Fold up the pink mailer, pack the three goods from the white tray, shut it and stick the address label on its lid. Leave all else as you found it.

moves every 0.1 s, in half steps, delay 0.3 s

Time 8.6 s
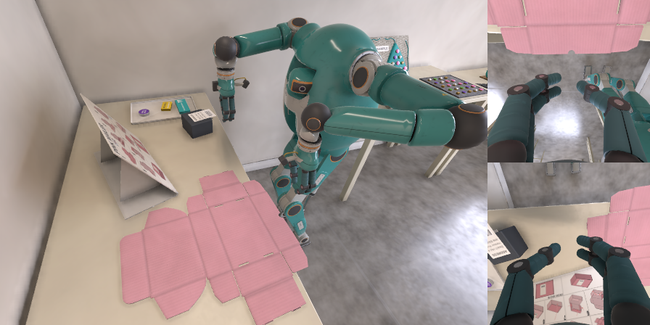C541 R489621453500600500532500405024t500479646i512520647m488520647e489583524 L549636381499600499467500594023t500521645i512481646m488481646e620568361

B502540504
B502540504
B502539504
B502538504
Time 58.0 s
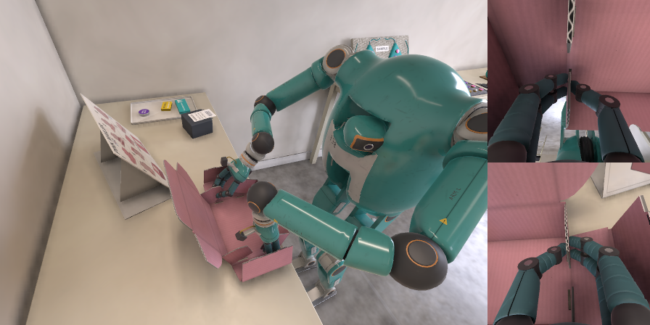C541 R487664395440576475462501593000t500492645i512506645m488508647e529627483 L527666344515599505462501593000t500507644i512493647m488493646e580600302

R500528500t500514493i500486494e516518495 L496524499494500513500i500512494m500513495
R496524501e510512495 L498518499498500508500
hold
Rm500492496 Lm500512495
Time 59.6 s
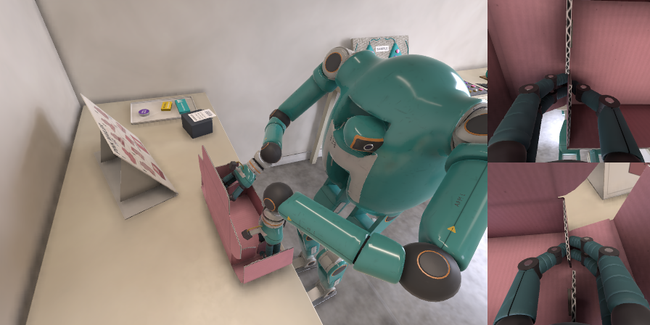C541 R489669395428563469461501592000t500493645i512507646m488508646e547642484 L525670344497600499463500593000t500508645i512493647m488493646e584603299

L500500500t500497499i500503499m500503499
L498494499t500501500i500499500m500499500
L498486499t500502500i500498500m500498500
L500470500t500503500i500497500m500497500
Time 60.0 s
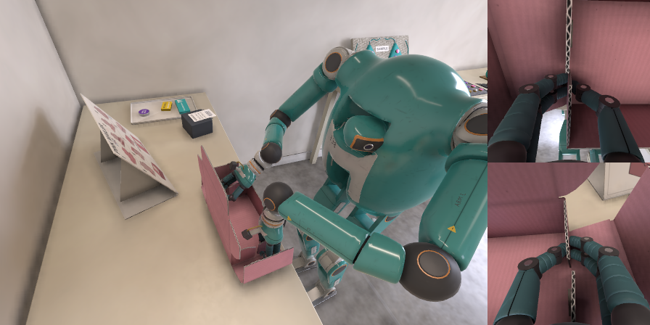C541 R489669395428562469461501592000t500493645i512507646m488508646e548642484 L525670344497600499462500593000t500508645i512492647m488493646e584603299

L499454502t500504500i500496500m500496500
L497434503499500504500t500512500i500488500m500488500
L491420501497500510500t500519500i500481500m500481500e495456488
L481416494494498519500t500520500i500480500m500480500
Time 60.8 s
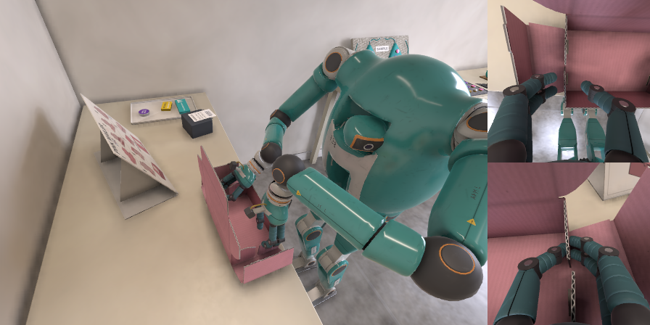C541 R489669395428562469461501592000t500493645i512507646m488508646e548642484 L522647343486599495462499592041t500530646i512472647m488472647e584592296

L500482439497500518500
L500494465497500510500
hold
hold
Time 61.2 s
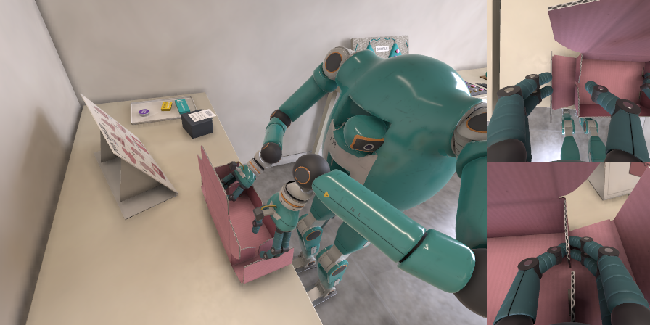C541 R489669395428562469461501592000t500493645i512507646m488508646e548642484 L520638330466594490461495592050t500534645i512467647m488467647e593587288

L498502499
L499502496502500501500
L500510473506500506500e531496482
L504518447514498510500
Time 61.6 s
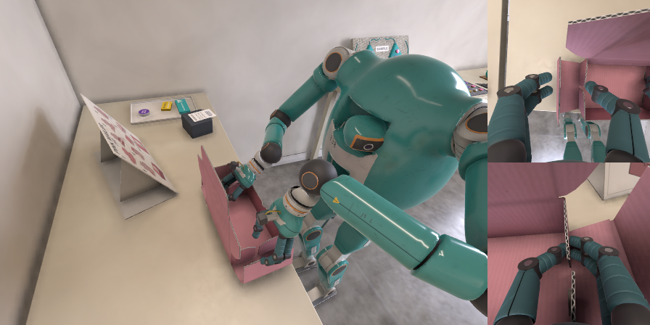C541 R489669395428562469461501592000t500493645i512507646m488508646e548642484 L520637327463592489461495592050t500534645i512467647m488467647e597587285

L512530426523498515500
L515540423528500519500
L516556442530500518500
L509566471531500514500
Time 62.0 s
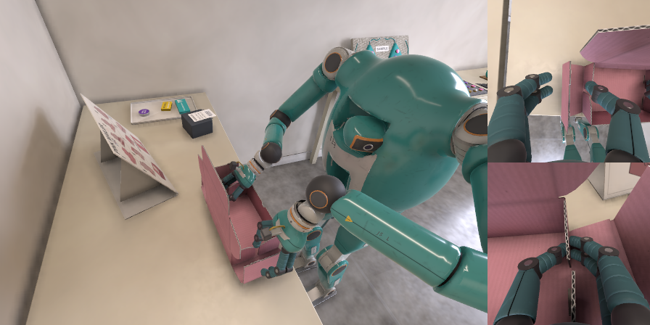C541 R489669395428563469461501592000t500493645i512507646m488508646e548643484 L520640320458591496461486591050t500534645i512467647m488467647e604587282

L495560503528500513500
L485542529524500511500
L480524544524500510500
L478516550526500510500e493528510
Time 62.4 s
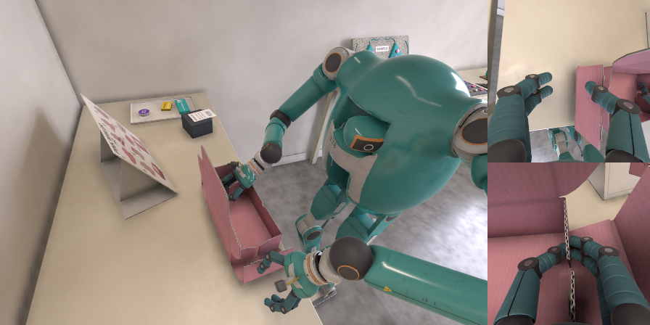C541 R489669395428562469461501592000t500493645i512507646m488508646e548643484 L523652310448584515464462585050t500534645i512467647m488467647e622591278

L482514547528500511500
Rt500513494m500490496 L483516543532500512500
L484518539535500515500
L483514536533498514500
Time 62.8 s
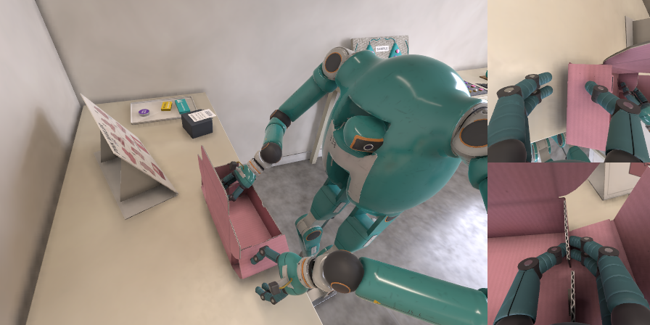C541 R489669395428562469461501592000t500493645i512507646m488508646e548643484 L519657320441575531468443576050t500534645i512467647m488467647e623599280

L482506538526498510500
L481498542515500507500
L483494541492502498500
L484490537474502488500
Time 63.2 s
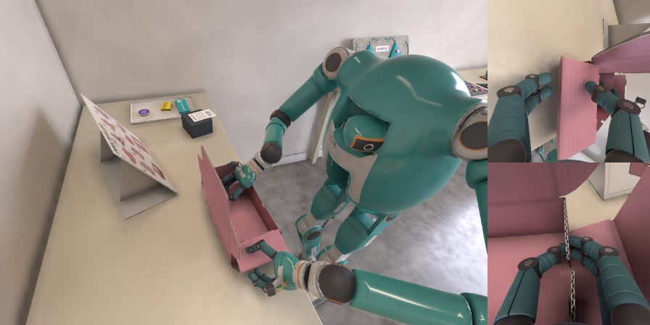C541 R489669395428562469461501592000t500493645i512507646m488508646e548643484 L515660329434559547474424559050t500534645i512467647m488467647e624608283

L486492531467500486500
L488498526467500486500
L490500520471500487500m500505500
L491502514476500490500
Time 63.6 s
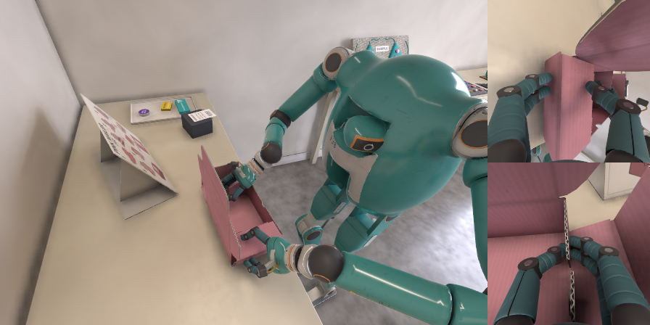C541 R489669395428562469461501592000t500493645i512507646m488508646e548643484 L512658337436565542472430566052t500535645i512467647m488464647e618608284

Lt500499500m500506499
L497502503496498499500
Lm500507499
Lt500498500
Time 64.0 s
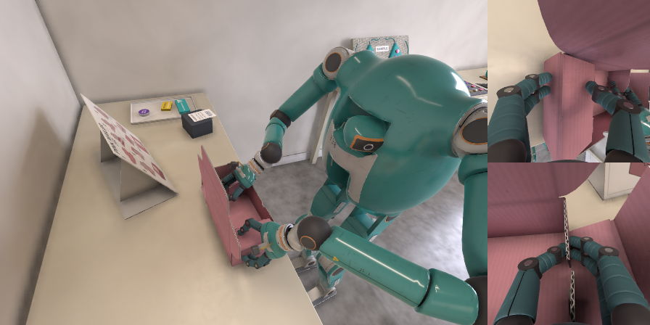C541 R489669395428562469461501592000t500493645i512507646m488508646e548643484 L510658340442576528467446578052t500535645i512467647m488464647e609607287

Lm500507500
L500502500498500499500t500499500i500505499m500503500
L499506502485500495500i500506499m500501500
L496510505473498492500t500501500m500499500e473518521
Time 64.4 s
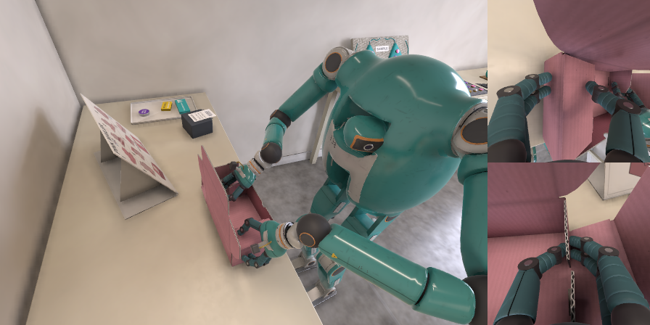C541 R489669395428562469461501592000t500493645i512507646m488508646e548643484 L510659340442577527467447578052t500535646i512467647m488465646e608607287

L496512505467496492500i500505500m500499500e470530530
L499514502464496493500t500494499i500503499m500504499e471532533
L500514500465496498500t500493499e477534533
L500518500468496503500t500493499i500501500m500505500e486540533
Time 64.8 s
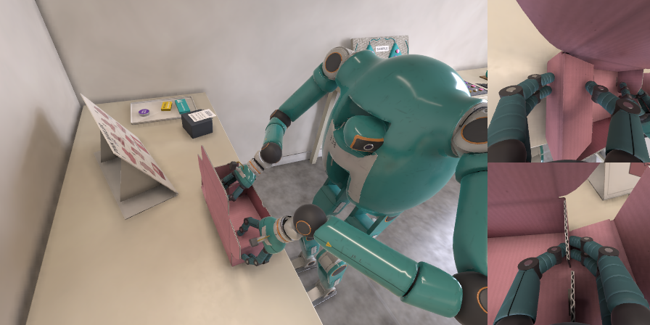C541 R489669395428562469461501592000t500493645i512507646m488508646e548642484 L510660340445582516464459584049t500535646i512471646m488465647e605608289

L501518498469496507500t500495499i500503500m500504500e492542533
L501518498469496507500t500497500i500504500m500504500e496544534
L501516498474496509500t500497500i500504500e507544531
L501514496481498513500t500496500i500504500m500503500e521544525
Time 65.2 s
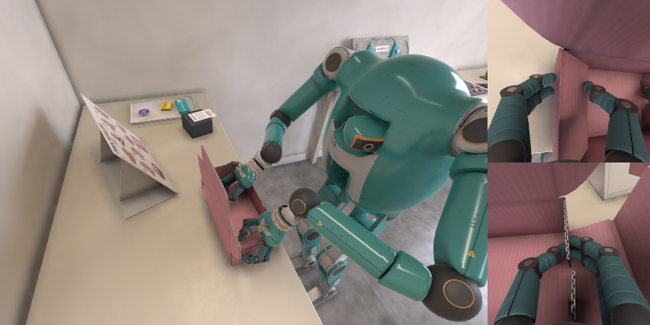C541 R489669395428562469461501592000t500493645i512507646m488508646e548642484 L511663340445583494462482591040t500529645i512473646m488469646e600616296

L502514494485498514500t500496500m500503500e528542523
Ri500488495m500489495 L502514494487498515500t500496500i500503500m500503500e528540523
L497510491490502514500t500495499i500504499m500504499e529530515
L492506485492506512500t500494499i500505499m500505499e528520504
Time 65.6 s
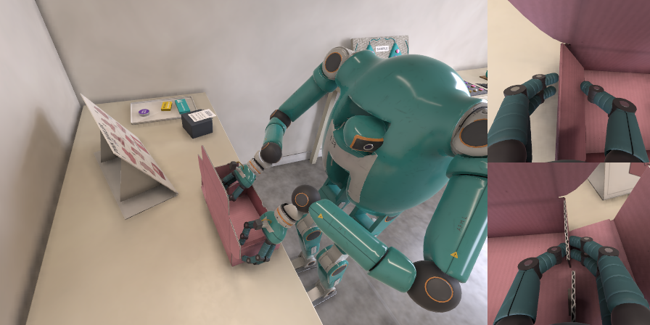C541 R489669395428562469461501592000t500493645i512507646m488508646e548642484 L511665339439576479461494592033t500526644i512478646m488473646e602625303

L492502485495504511500t500493498i500505499m500505499e520512502
L495502488t500492498i500504499m500504499
Lt500490498i500504499m500504499
R498500499500500500500 L498502499500500500500i500505499m500504500
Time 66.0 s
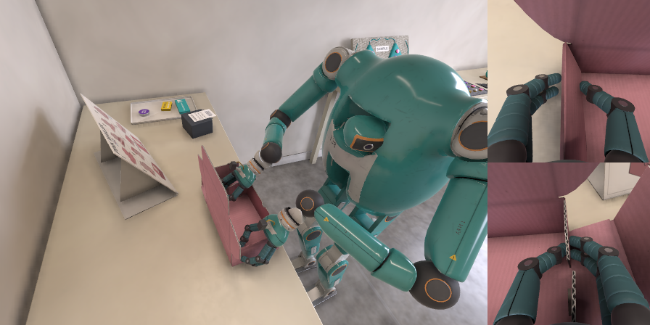C541 R489669395428562469461501592000t500493645i512507646m488508646e548642484 L510667338431568475464497593028t500525645i512482645m488478645e608632306

Lt500489497i500506499m500504500
Lt500489497i500509498m500505499
R500502500 Lt500488496i500511496m500507498
Lt500487496i500512496
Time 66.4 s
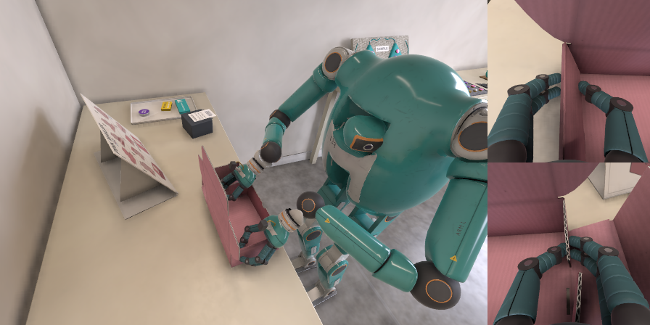C541 R489669395429564469461501592000t500492645i512507646m488508646e547642484 L510667338430567475464497593024t500522645i512482646m488481645e609633306

L500502500t500487496i500512496m500508498
Lt500486495i500513496
Lt500485495i500514496m500509498
Lt500484494i500514495m500509497
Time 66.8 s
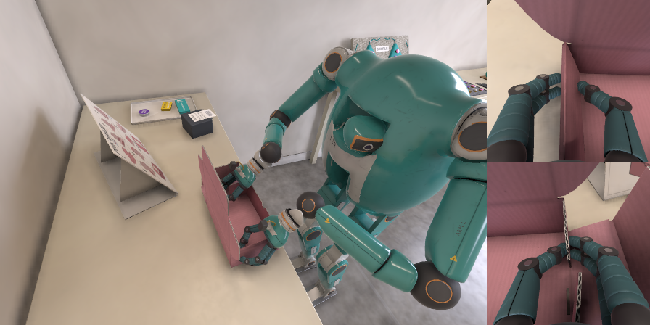C541 R489669395429563469461501592000t500492645i512507646m488508646e548643484 L510667338430567475464497593021t500521645i512483646m488482645e609633306

Lt500483494i500515495m500510497
R500504500 L500502500t500483493i500516494m500511496
R499512502499502504500 L496500493499500504500t500482493i500517494m500512496
R499518504500502506500 L493498488498500506500e513510504
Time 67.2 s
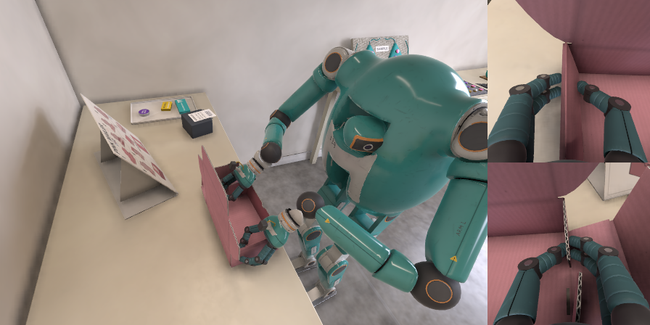C541 R489669395429563469461501592000t500492645i512507646m488508646e548643484 L510667338430567475464497593020t500520645i512483646m488483645e609633306

R501518504 L495500488t500480492i500517494m500512496
Lt500478491i500516494m500512496
Rt500515493m500490496 Lt500477490i500516493
Lt500476490i500517493m500512496
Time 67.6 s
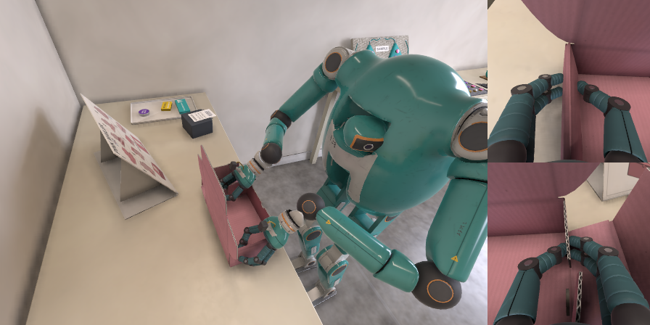C541 R488669395428562470461500592000t500492645i512507646m488508646e548643484 L509666337428565475464497593017t500520645i512486645m488485645e610634307

Lt500476489m500512495
L498498493i500518493m500513495
Lt500476488i500518492
hold
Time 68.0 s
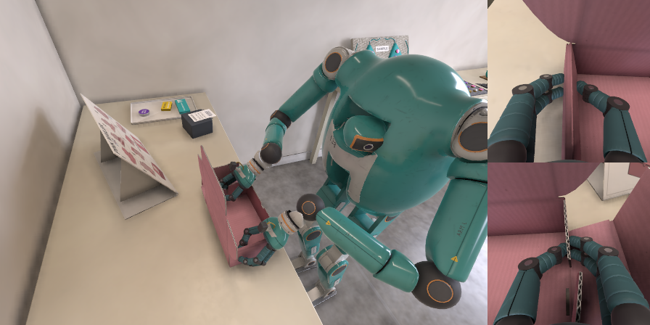C541 R488669395428562470461500592000t500493645i512507646m488508646e548643484 L509667337429566475464497593014t500518645i512487645m488487644e610634307

Lt500473487i500520491m500515494
hold
L498498493498500501500t500476488i500517492m500513495
Lt500482492i500513495m500508497e507506504
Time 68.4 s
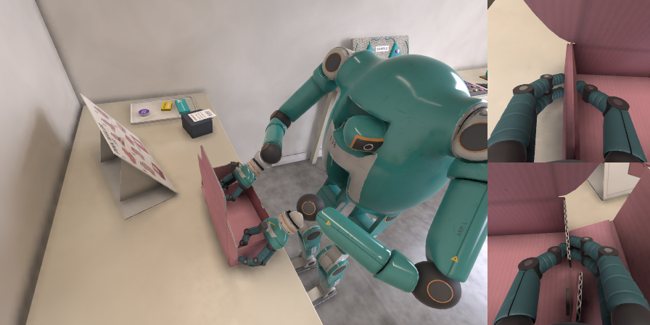C541 R488669395428562470461500592000t500493645i512507646m488508646e548643484 L509667337429565475464497593013t500518645i512488645m488487644e610634307

L497502495498500501500t500486495i500509497m500504499
L497510495498500501500t500488496i500507498m500502500e510516514
L497516495498500501500t500490497i500506498m500501500e513520519
L497524495t500491497e513522521
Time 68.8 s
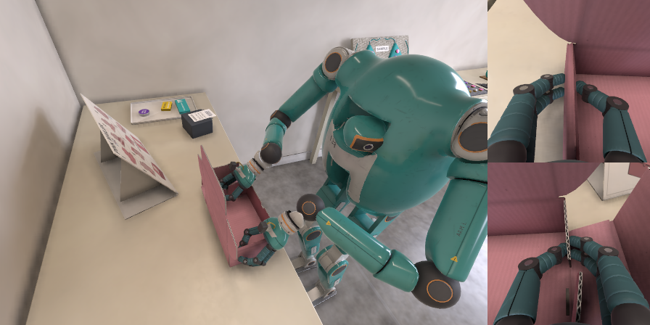C541 R488669395428562470461500592000t500493645i512507646m488508646e548643484 L509667337429565474464498593012t500517645i512489645m488488644e611635307

L497530497496496499500t500492497i500505498m500501500e509522524
L496530499494494498500t500494498i500504499m500501500e506522529
L496530499494494500500t500495499i500505499e506522527
hold
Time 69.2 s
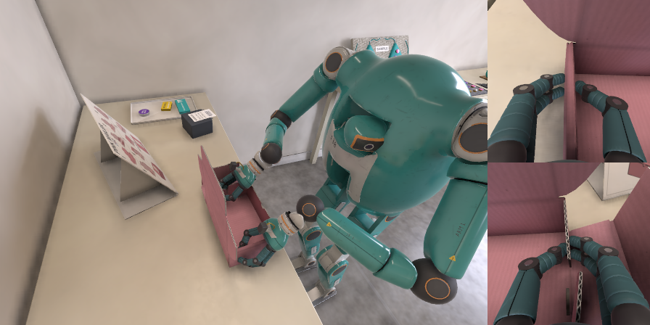C541 R488669395428562470462500592000t500493645i512507647m488508646e548643484 L509668337429565474465498594011t500516645i512488645m488487645e612638311

hold
L496522499m500502500
hold
L496520499t500493497i500509497m500505498
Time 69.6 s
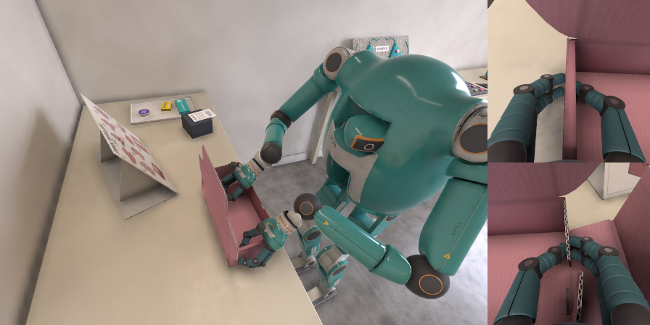C541 R489669395428563470461500592000t500493645i512507647m488508646e548643484 L509669337431567472463501593007t500512644i512488646m488487645e612640314

L496516501t500486494i500515495m500511496
L496514501t500484492i500517493m500513495
L496512501t500484492i500517493m500513495
L496512501498500508500t500483492i500518493m500513495
hold
L496516501496498507500i500518492
L496522501t500484491m500514494
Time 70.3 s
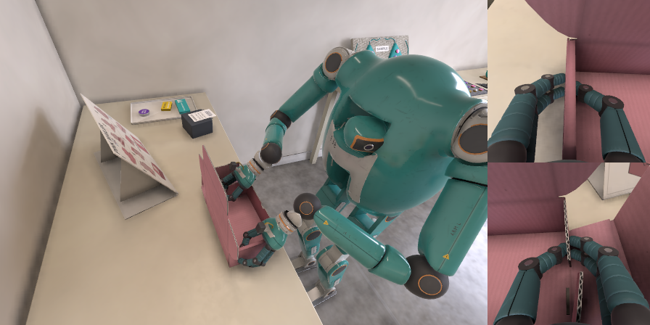C541 R488669395428563470461500592000t500493645i512507647m488508646e548643484 L510669337432567472463501593004t500510643i512489646m488489645e612640314

L496530501494496505500
L496534501
L496536501494496506500
L496538501
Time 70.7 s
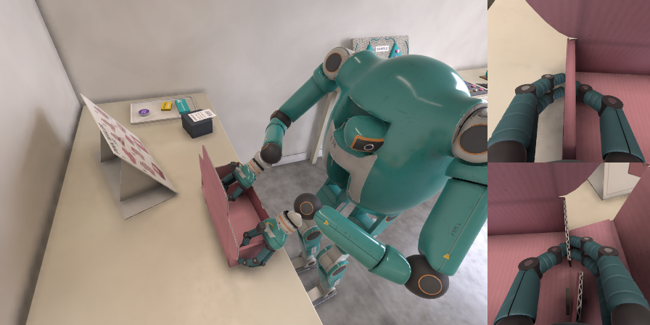C541 R488669395428563470462500592000t500493645i512507647m488508646e548643484 L510669337431567472463501593004t500510644i512489646m488489645e612640314

hold
hold
Lt500485492i500516493m500512495
L496538501494496506500t500488494i500514494m500510496
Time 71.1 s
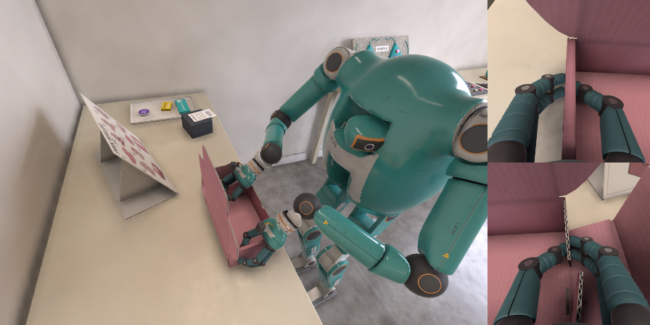C541 R489669395428563470462500592000t500493645i512507647m488508646e548643484 L510669337432567472462501593004t500510643i512489646m488489645e612640315

Lt500489495i500513495m500509497
Lt500490495i500512495m500508497
Lt500491496i500512496m500507497
Lt500492496i500511496
Rt500511494i500491496m500492496 Lt500493497i500510496m500506498
R499510502499500504500t500504498i500497499m500497499 L496534501
R500502500499500502500t500499500i500501500m500501500 L496530501t500494498i500509497m500505499
R500494500t500498500i500502500m500502500 L496524499495498509500
R500486500t500497500i500503500m500504500 L496520499
R500470500t500496500i500504500m500504500e491492501
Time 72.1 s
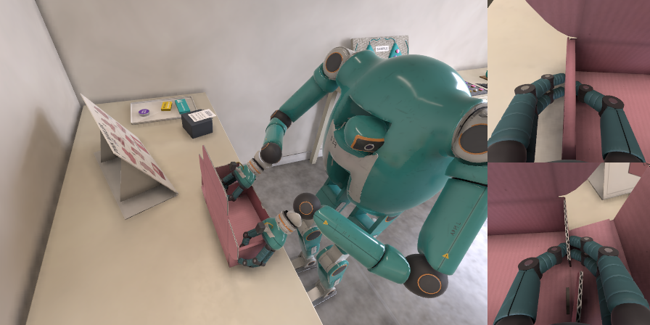C541 R489669395429563470461500592000t500492645i512507647m488508646e548643484 L510669337432568472462501593005t500510644i512489646m488488645e611640315

R501458498t500488500i500512500m500512500e484486497 Lt500495497i500509497m500505498
R503440497501500496500t500481500i500519500m500519500e476484489
R504430499504500489500t500480500i500520500m500519500e469480480
R508438500506498479500e461476471
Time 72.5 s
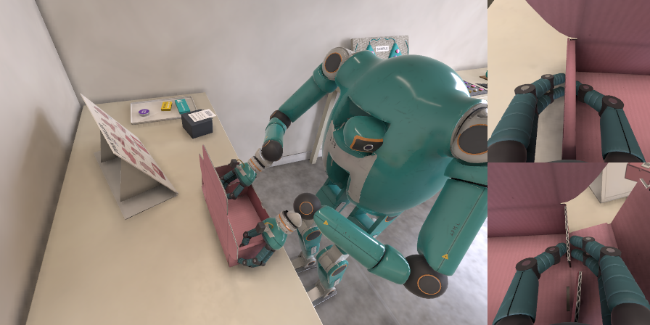C541 R489665395428562470462500592005t500489646i512510647m488512647e547642484 L509669337431567472463501593005t500511644i512489646m488488646e612641315

R508448500509498471500
R506456502512498466500
R501458509512498466500
R488466532511498466500
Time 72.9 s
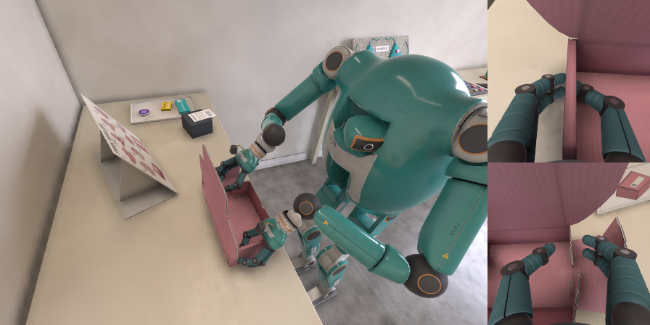C541 R490651395433568471461501592045t500469646i512530647m488531647e540638480 L509669337431567471462501593005t500511644i512489646m488489645e612641315

R473476553510498467500e468466509
R468484555509498471500e466460527 Lt500494498i500508497m500504499
R471488546506498479500e470460530
R484496524504500489500e483474520
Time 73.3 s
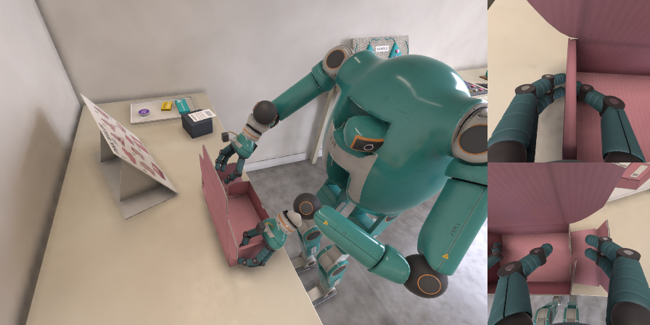C541 R491641398452585477461503592050t500466646i512533647m488533647e532632473 L509669337431567472462501593005t500511644i512489646m488489645e612641315

R494502506
R498504499501500498500
hold
R495506503
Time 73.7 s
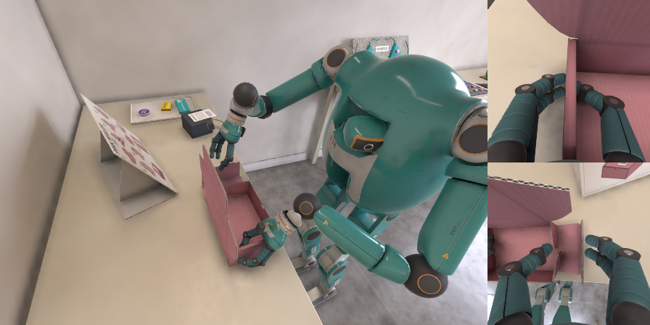C541 R486638408466592480460505592050t500466646i512533647m488533647e526624478 L509669337432567472462501593005t500511644i512489646m488488645e612641315

R483512520494502500500e501492538
R469522541487504500500e512494569
R458532560480504498500e534510580
R454540568472504496500e551524578
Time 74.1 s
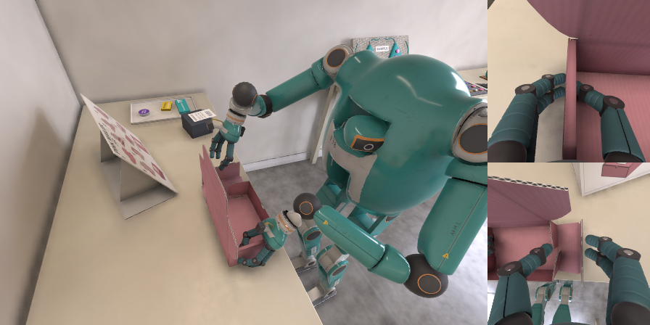C541 R486638408467592480460505592050t500466646i512533647m488533647e526624478 L509669337432567472462501593005t500511644i512489646m488489645e612640315

R463552560469502491500
R477560541468500488500
R490564514470502489500
R502562488476502490500
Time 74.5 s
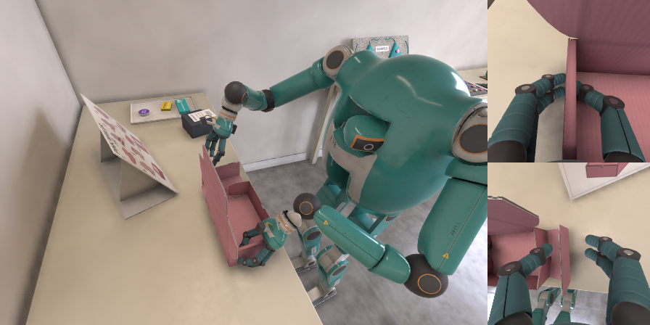C541 R478644419467589468463519591050t500466646i512533647m488533647e532626494 L509669337432567472462501593005t500511644i512489646m488489645e612641315

R512540468480500492500
R515514457483500495500
R517504453481500492500
R517506453478500491500t500499500
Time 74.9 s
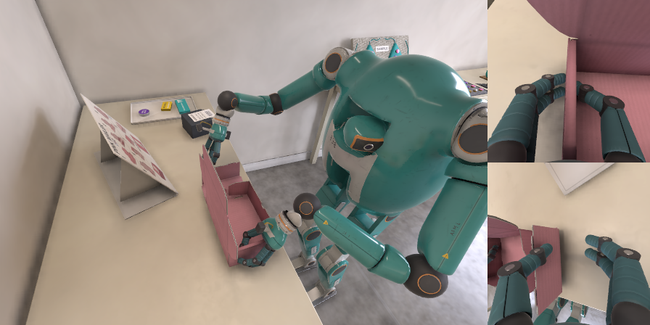C541 R476656423474582449467542584050t500466646i512533647m488533647e543633500 L509669337432567472462501593005t500511644i512489646m488488645e612641315

R514510460478500491500
R511510470480500492500
R505508485489500495500t500499500
hold
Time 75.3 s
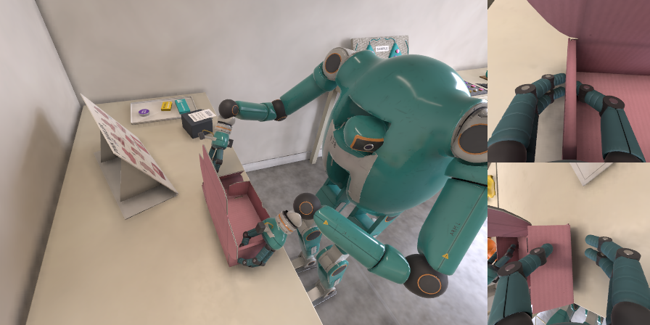C541 R480658413479575437469556577050t500467646i512533647m488533647e547638495 L509669337432567472462501593005t500511644i512489646m488488645e612641315

Rt500499500
R496502499500500500500
R497502497498500499500
R501504490491500495500
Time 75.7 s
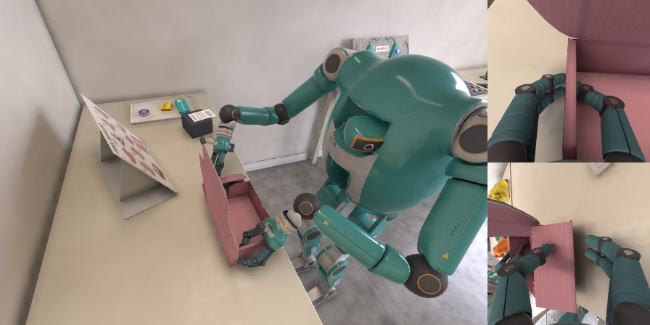C541 R482659409481569430472564571050t500466645i512533647m488533647e549641493 L509669337432567472462501593005t500511644i512489646m488488645e612641315

R505508483483500493500
R508512473476500490500
R511512466472500489500
R512504462483500493500
R512494460498500499500
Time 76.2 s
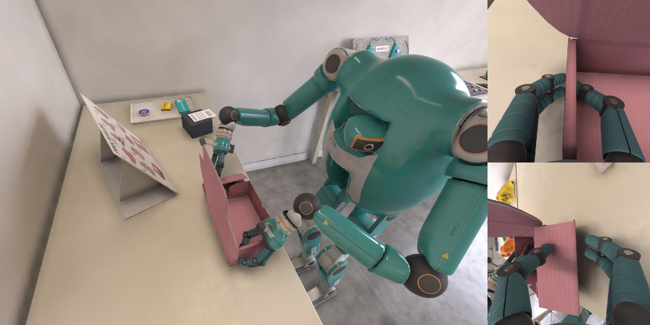C541 R482659408483566427473568568051t500466645i512533647m488533647e551642492 L509669337432567472462501593005t500511644i512489646m488488645e612641315

R512490462513500504500
R512492466527500508500
R511498472534500512500t500501500m500497500
R508502475532500512500i500499500m500498500
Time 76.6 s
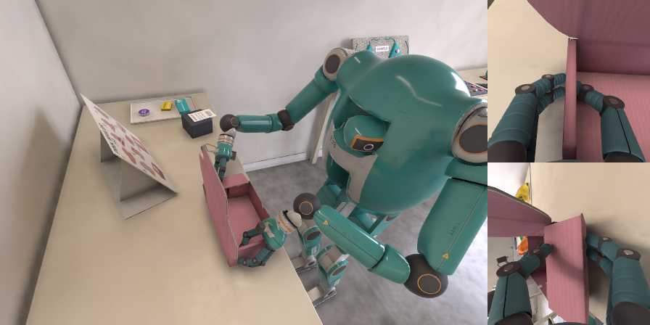C541 R485660400486556418477579557051t500465645i512533647m488534647e553645487 L509669337432567472462501593005t500511644i512489646m488488645e612641315

R506504481528500511500t500505499i500496499m500496499
R504504487522500509500t500506499i500495499m500495499
Ri500495499m500494499
Rt500505500
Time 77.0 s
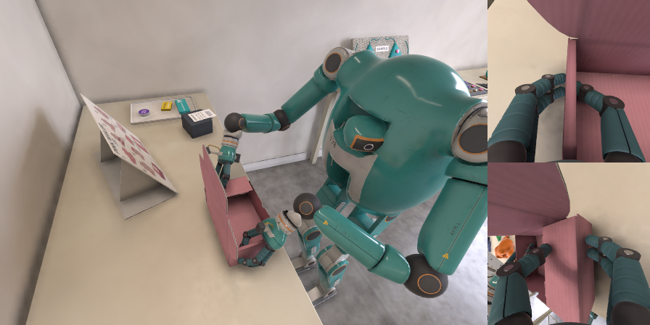C541 R488659394481569430472564571053t500465646i512533647m488536647e547643484 L509669337432567472462501593005t500511644i512489646m488488645e612641315

Ri500496500m500494500
Rt500502500m500495500
Rt500501500i500498500m500497500
Rt500499500i500499500
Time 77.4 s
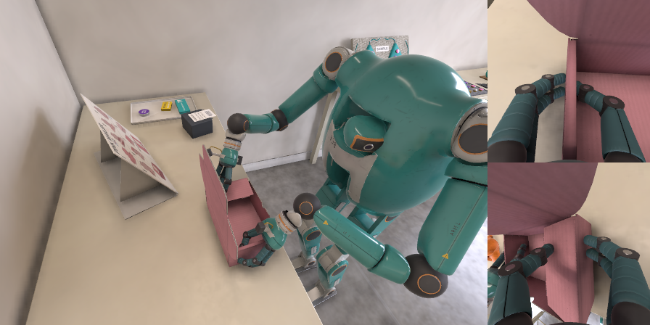C541 R488659392478576439469553579047t500469645i512530646m488535646e545641481 L509669337432567472462501593005t500511644i512489646m488488645e612641315

R499504498504500501500t500501499i500497499m500495499
R499508496515502507500t500503499m500494499
R502512494523504513500t500505499i500496499m500493499
R502514494528504517500m500495500
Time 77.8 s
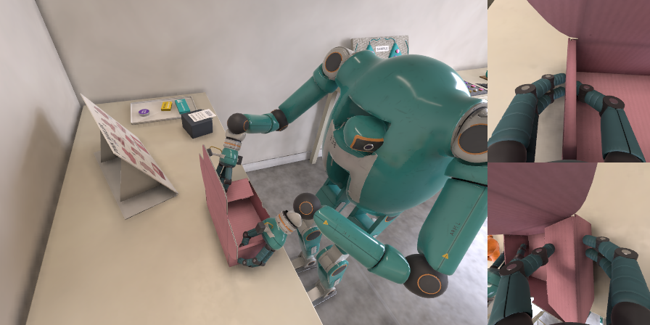C541 R488659392478576439469553579045t500470645i512529647m488534646e545641481 L509669337432567472462501593005t500511644i512489646m488488645e612641315

R501516498530502518500i500497500m500496500e481490486
R500516500527504521500t500503500i500497500m500496500e488494490
R498518501521506525500t500503500i500497500e500502494
R499520502519504527500t500503500i500497500m500497500
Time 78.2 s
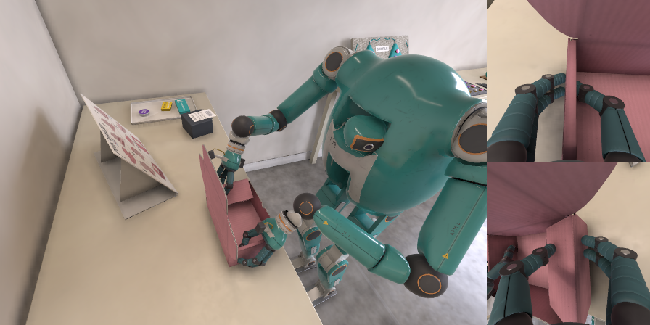C541 R489661392469582452466538586039t500472645i512526646m488530646e543640479 L509669337432567472462501593005t500511644i512489646m488488645e612641315

R499518502517502526500t500503500i500497500
R497516503511502524500t500504500i500497500m500497500
R496516505504502520500
R498516506500502519500t500504500i500497500m500497500
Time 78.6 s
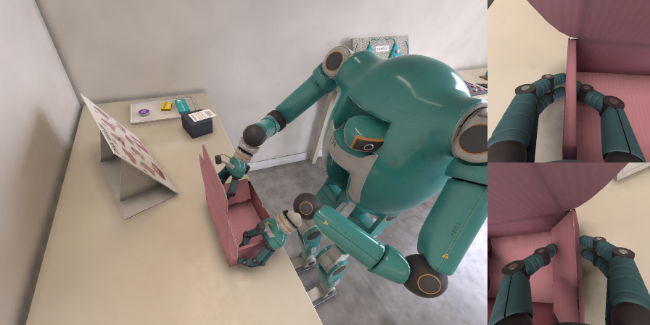C541 R489664393453582467464516592033t500475644i512523646m488526646e542640477 L509669337432567472462501593005t500511644i512489646m488488645e612641315

R497516503499502516500t500505499i500496499m500496499
R497514503499502510500t500506498i500496499m500496499
Rt500508498i500496499m500496499
Rt500508498i500496499m500496499
